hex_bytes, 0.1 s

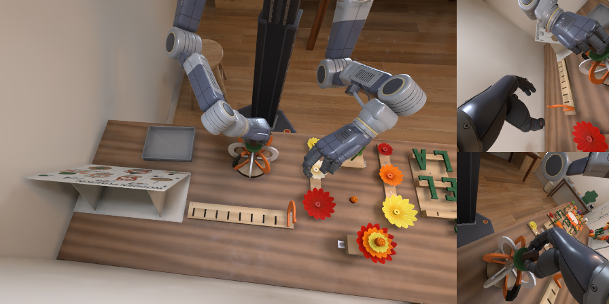R 60 723 394, 1 100 -1, 95 -1 32, 18, tips 16 30 124, 24 62 125, 6 63 124, -10 42 56, -22 42 51. L 220 603 239, -8 93 -35, 94 18 28, 63, tips 15 -8 124, 24 -85 126, 6 -86 125, -10 -40 66, -21 -39 59. Base. Camera 908, -3 90 43, 100 4 0

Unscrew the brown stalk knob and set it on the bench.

800800800800800800F8B8008008008008008008008008008008008008008008008037FD7FE800800800599800800800800800800800800800800800800800800800800800800
